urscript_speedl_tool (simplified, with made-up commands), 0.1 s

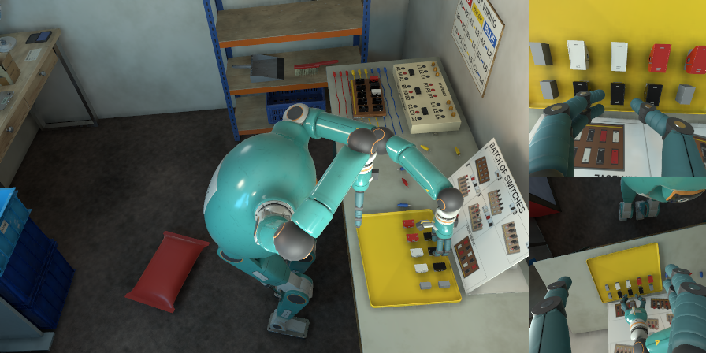R 150 1035 813, 0 100 0, 18 0 98, 126, tips 0 -75 146, 12 74 147, -12 74 147. L 414 1313 827, 0 100 -1, 0 1 100, 36, tips 0 27 145, 12 -26 146, -12 -26 147. Base. Camera 2188, -9 74 67, 99 12 0

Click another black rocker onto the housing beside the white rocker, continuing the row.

right: speedl(in_tool([0.000, 0.000, 0.000, 0.00, 0.00, 0.00]), a=5)
right: rq_move(0)
right: set_thumb([0.000, 0.000, 0.000])
right: set_index([0.000, 0.000, 0.000])
right: set_middle([0.000, 0.000, 0.000])
left: speedl(in_tool([0.009, 0.005, 0.032, 0.00, 0.00, 0.00]), a=5)
left: rq_move(182)
left: set_thumb([0.000, 0.000, 0.000])
left: set_index([0.000, 0.000, 0.000])
left: set_middle([0.000, 0.000, 0.000])
set_base([0.000, 0.000, 0.00])
